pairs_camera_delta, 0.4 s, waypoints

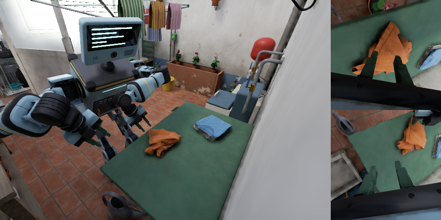R -239 110 562, 32 54 78, 61 -75 26, 38. L -109 96 827, 48 68 55, 76 -64 13, 35. Base. Camera 1409, 3 -84 -55

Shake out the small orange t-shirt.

R: position x=+0 y=+0 z=+0 | L: position x=+12 y=-12 z=+19 rotation rx=-5.0 ry=-16.5 rz=-0.7
